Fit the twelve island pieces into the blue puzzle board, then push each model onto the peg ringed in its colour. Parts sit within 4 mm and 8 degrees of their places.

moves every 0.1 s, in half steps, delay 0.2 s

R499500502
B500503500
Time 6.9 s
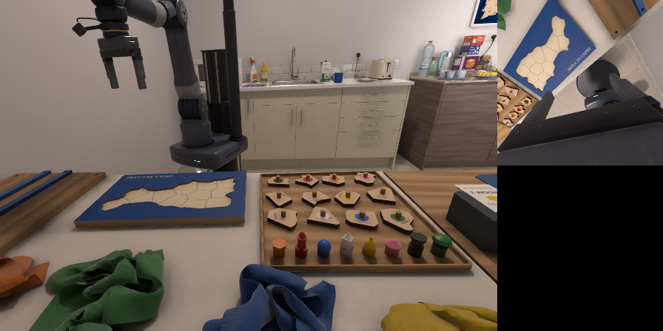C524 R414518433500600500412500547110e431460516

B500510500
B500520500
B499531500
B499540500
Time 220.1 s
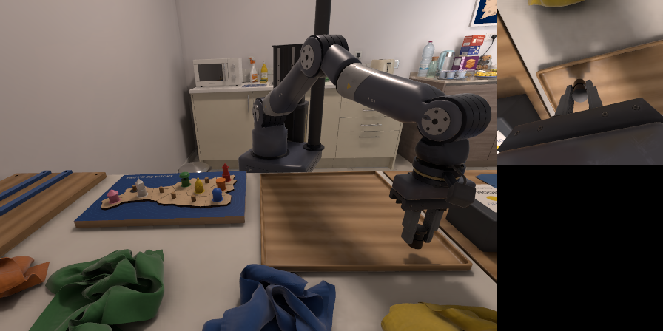C524 R579582344499600500400499497024e548501419

R409458538
R405468540
R402478541500498500500
R402482541
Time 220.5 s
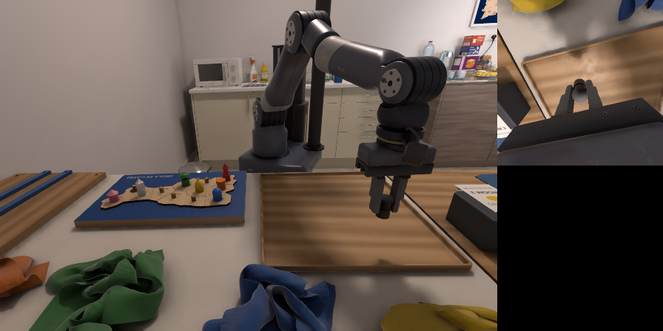C524 R562570350500600500400500497024e538486428

R402486541
R402490541
R401492542
R401494542
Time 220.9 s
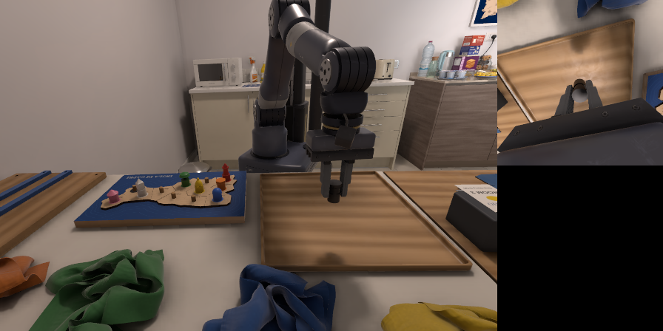C524 R540566358500600500400500496024e527477436

R398498543
R399498541
R399498541
R401498542
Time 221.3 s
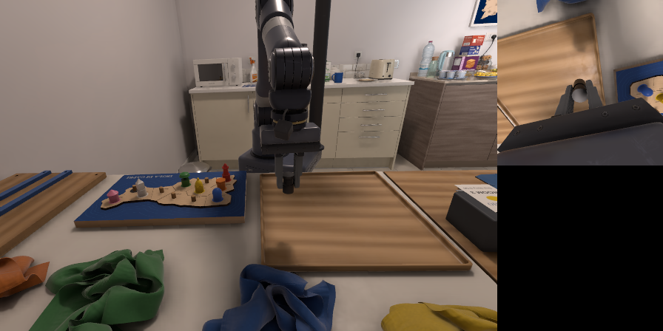C524 R518565367500600500400500496024e518471444

R401498542500498500500
R402500541
R399498541
R402498541
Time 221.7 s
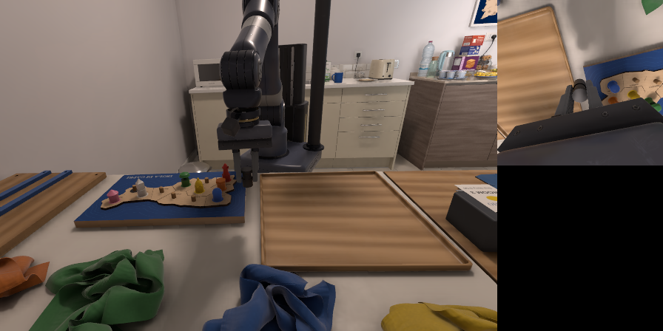C524 R496565375500600500400500495024e510469450

R400498539
R402500541
R402500541
R399500541
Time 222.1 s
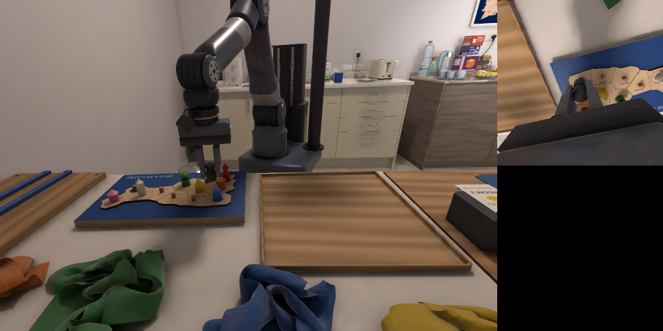C524 R474565383500600500400500495024e503468453

R399500541
R402500541
R402502541
R402504541
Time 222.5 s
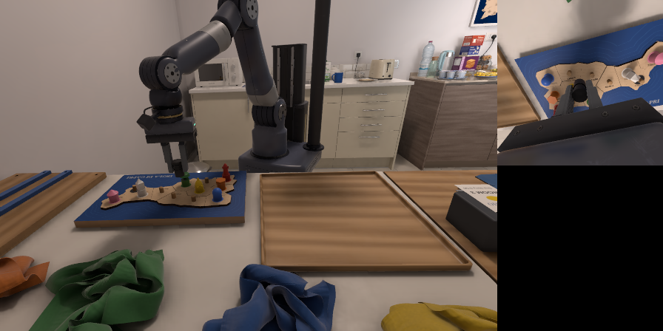C524 R452565392500600500400500495024e494470455

R402506541500498500500
R406506538
R416508535
R430514529
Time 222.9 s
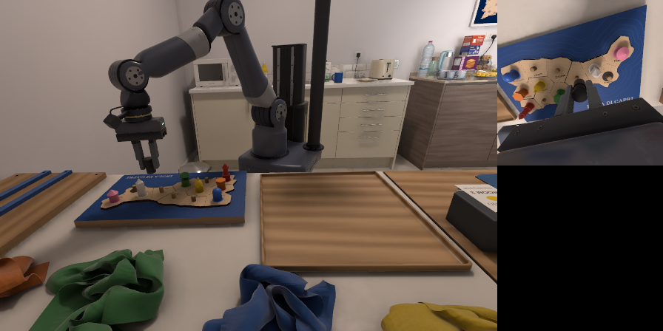C524 R430566400501600500400501494024e484473455

R457532519
R481544509
R498540503
R502528501
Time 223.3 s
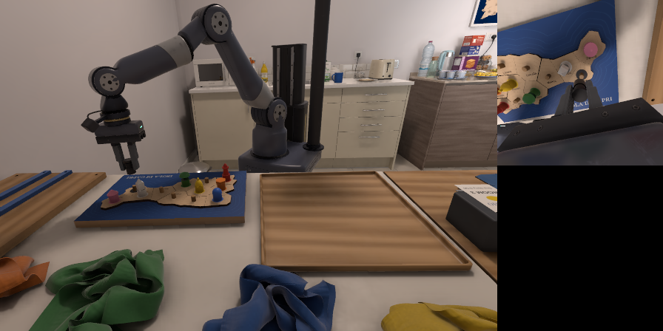C524 R415571406501600500400501494024e474478455

R503512500
hold
hold
hold
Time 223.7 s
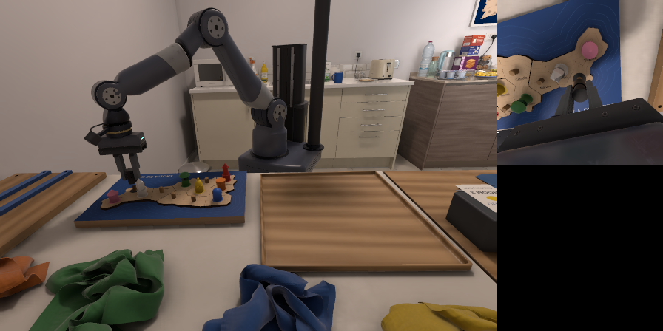C524 R414577406500600500400500494024e473480454

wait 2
R502498501
R503500500
hold
R502498501
hold
R500500503
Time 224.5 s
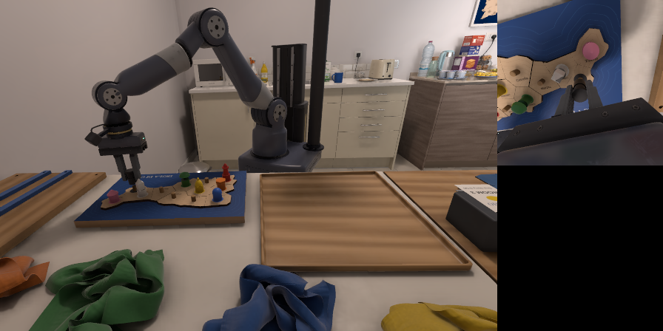C524 R415577406500600500400500494024e473480454

R500504503
R500508503
R500510503
R500510503
R500510503
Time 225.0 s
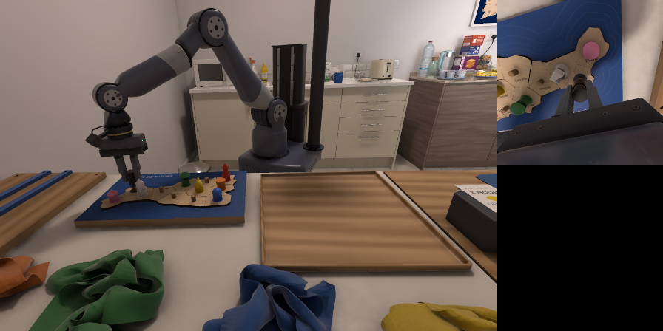C524 R415579406500600500400500494024e472481454

R500510503
R502510501
R502510501
R502508501
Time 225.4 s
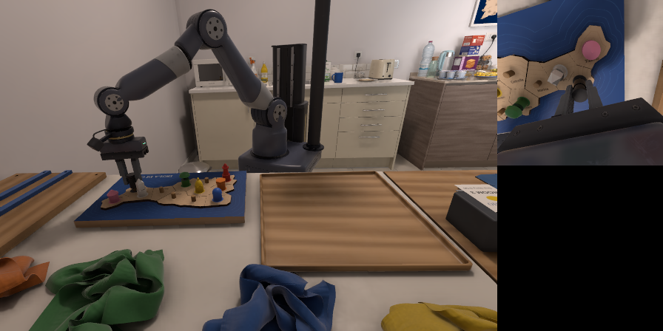C524 R415581406500600500400500494024e472481453

R500508500
R500506500499500502510
R502502501499500502509
R500500503500500500500
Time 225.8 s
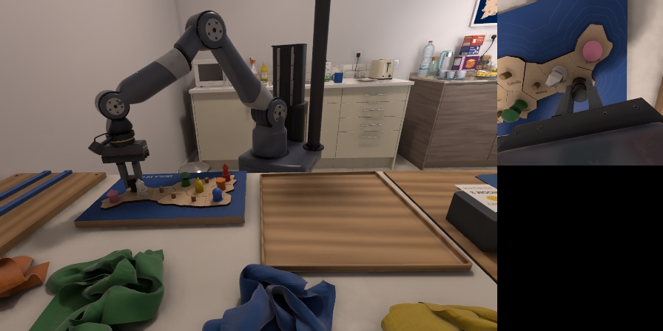C524 R415583406500600500400500494024e471482453

hold
hold
hold
R502498501
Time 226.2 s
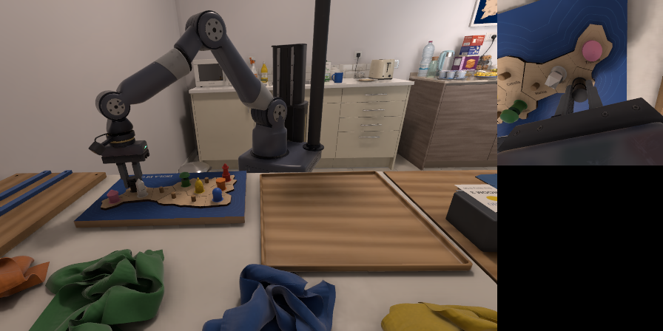C524 R415584406500600500400500494025e471482453

hold
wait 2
R500486500
R500468500
R502440501
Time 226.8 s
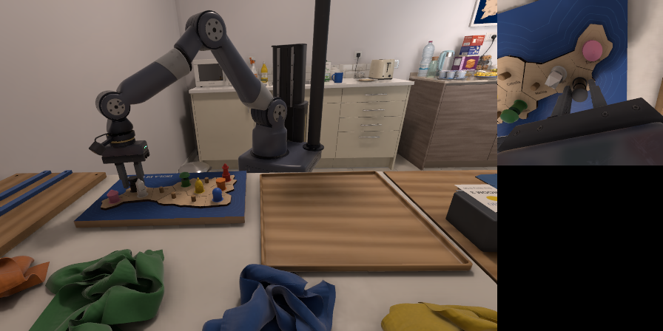C524 R415583406500600500400500494033e471482453

R502416504500500500536
R502404511
R505406521
R508424533
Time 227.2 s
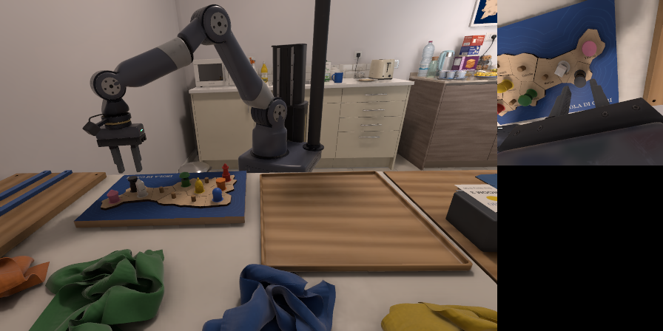C524 R415569407500600500400500494043e475478455

R511446540
R510470537
R509486526
R502496514
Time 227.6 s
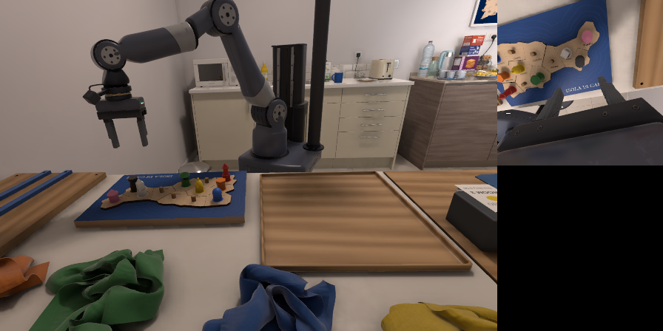C524 R416554414500600500400500494069e481472462

R501498506
hold
hold
hold
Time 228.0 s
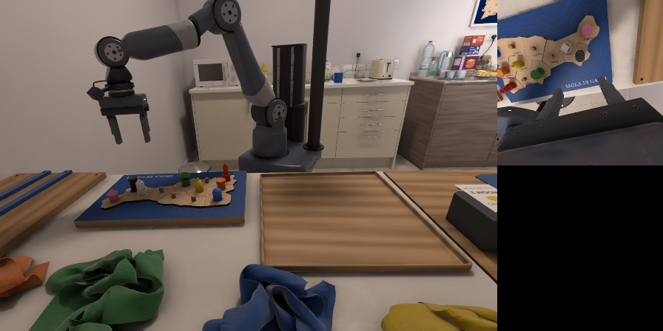C524 R417553416500600500400500494069e482470464

hold
hold
hold
hold
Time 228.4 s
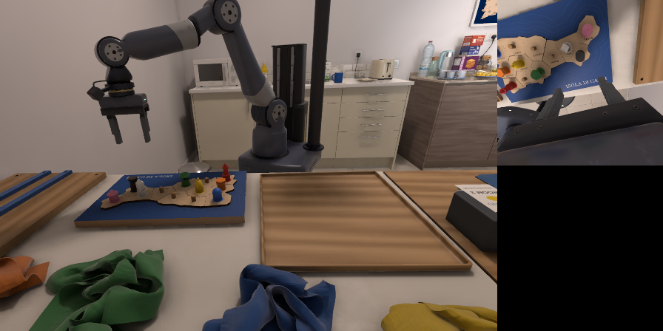C524 R417553416500600500400500494069e482470464

hold
hold
hold
hold
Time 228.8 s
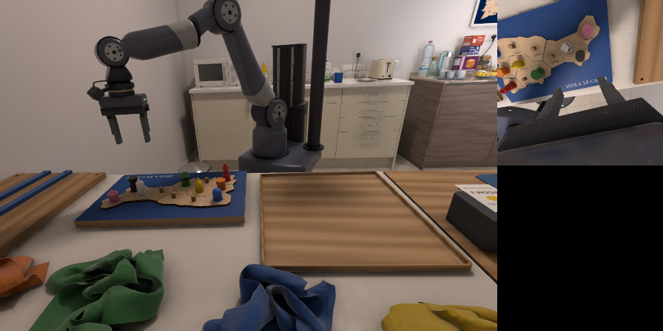C524 R417553416500600500400500494069e482470464

done
